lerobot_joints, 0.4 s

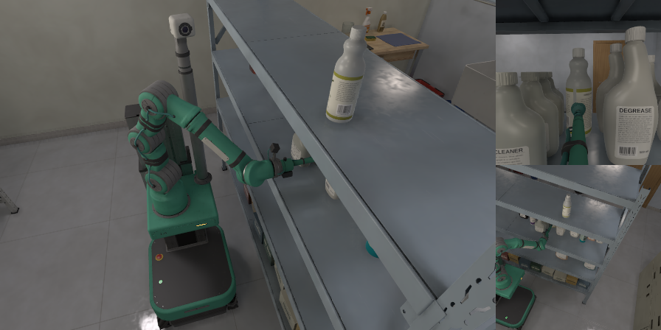R joints -51 -8 27 110 110 62 13, 304 617 90, -2 100 0, 99 2 16, 0. Torso joints 513. Camera 997 117 776, -71 19 -67, 26 96 -1
{"j1.pos": -51.4, "j2.pos": -7.7, "j3.pos": 26.6, "j4.pos": 109.5, "j5.pos": 110.1, "j6.pos": 61.8, "j7.pos": 13.1, "grip.pos": 0, "t1.pos": 513.2}

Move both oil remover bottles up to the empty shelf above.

{"j1.pos": -43.8, "j2.pos": -15.9, "j3.pos": 27.0, "j4.pos": 117.7, "j5.pos": 101.2, "j6.pos": 68.3, "j7.pos": 14.4, "grip.pos": 0, "t1.pos": 513.2}
